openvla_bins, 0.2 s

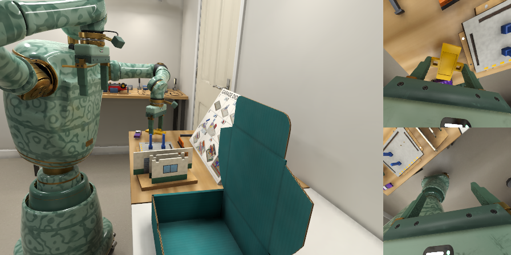R -282 -114 710, -7 95 29, -12 28 -95, 110. L -171 12 1158, -8 95 29, -39 24 -89, 73. Base. Camera 410, 6 -96 -29

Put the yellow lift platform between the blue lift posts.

128 128 128 128 128 128 255 132 122 107 126 157 136 156 128 128 128
